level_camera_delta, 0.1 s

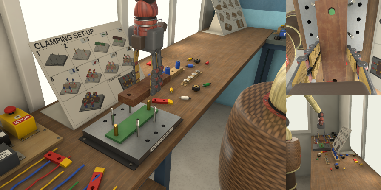R 8 319 643, 1 100 1, -81 0 59, 57. Base. Camera 460, 0 49 87, 100 1 0

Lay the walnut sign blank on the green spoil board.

R467518464499499501490 B500500500
